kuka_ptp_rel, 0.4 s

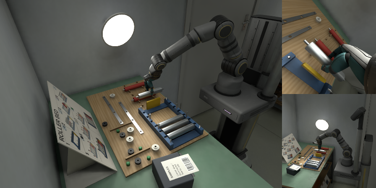R joints 1 29 -20 97 -18 49 83, 481 -184 96, 0 22 -97, 1 -97 -22, 14, tips 13 20 104, 12 56 105, 5 38 53. Torso joints 475. Base. Camera 902 542 647, -37 -74 -55, -88 47 -4

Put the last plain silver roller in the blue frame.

PTP_REL {A1 -6.27, A2 -3.90, A3 3.88, A4 2.05, A5 4.57, A6 5.29, A7 6.19}
GRIP(0.5)
